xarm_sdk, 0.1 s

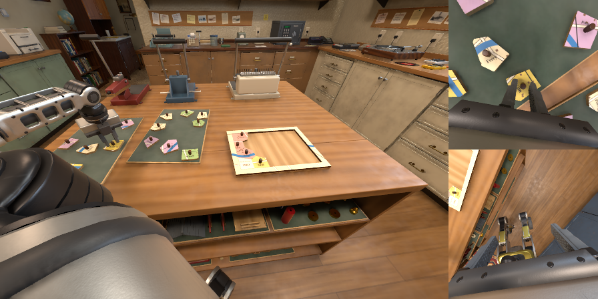R 306 -153 331, 0 0 -100, 0 -100 0, 110. L 196 688 36, 2 26 -97, 100 -9 0, 24. Base. Head 38 41. Camera 106 52 397, 59 47 -66, 62 -78 0
right.set_servo_cartesian([305.5, -152.9, 331.2, 180.0, 0.0, 0.0])
right.set_gripper_position(850)
left.set_servo_cartesian([196.1, 687.6, 35.5, -179.8, -15.1, 84.6])
left.set_gripper_position(187)
base.move(0.0, 0.0, 0.0)
head.move(38.3, 41.1)

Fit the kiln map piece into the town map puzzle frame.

left.set_servo_cartesian([196.1, 687.7, 33.5, -179.9, -15.1, 84.6])
